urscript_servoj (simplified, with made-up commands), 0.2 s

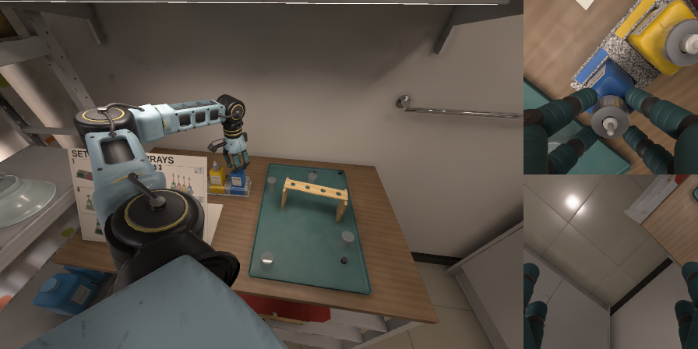R joints 123 31 -109 72 -63 98 128, 536 -188 354, 0 0 -100, 0 100 0, 112, tips 19 -66 131, 19 66 131, -19 66 131, -19 -66 131. L joints 75 100 -84 92 -88 80 83, 348 580 126, 0 0 -100, -2 100 0, 21, tips 19 19 131, 19 -19 131, -19 -19 131, -19 19 131. Torso joints 721. Base. Head 55 43. Camera 101 70 607, 42 60 -68, 82 -58 0
right: servoj([2.1551, 0.5390, -1.9037, 1.2507, -1.0981, 1.7156, 2.2332])
right: rq_move(0)
right: set_thumb([0.019, -0.066, 0.131])
right: set_index([0.019, 0.066, 0.131])
right: set_middle([-0.019, 0.066, 0.131])
right: set_ring([-0.019, -0.066, 0.131])
left: servoj([1.3047, 1.7446, -1.4728, 1.6102, -1.5301, 1.4025, 1.4549])
left: rq_move(206)
left: set_thumb([0.019, 0.019, 0.131])
left: set_index([0.019, -0.019, 0.131])
left: set_middle([-0.019, -0.019, 0.131])
left: set_ring([-0.019, 0.019, 0.131])
set_torso([0.721])
set_base([0.000, 0.000, 0.0000])
set_head([0.9569, 0.7511])

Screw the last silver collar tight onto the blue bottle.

left: servoj([1.2776, 1.7442, -1.4500, 1.6095, -1.5249, 1.3989, 2.0253])
left: set_middle([-0.019, -0.019, 0.132])
left: set_ring([-0.019, 0.018, 0.131])
set_base([0.000, 0.000, 0.0003])
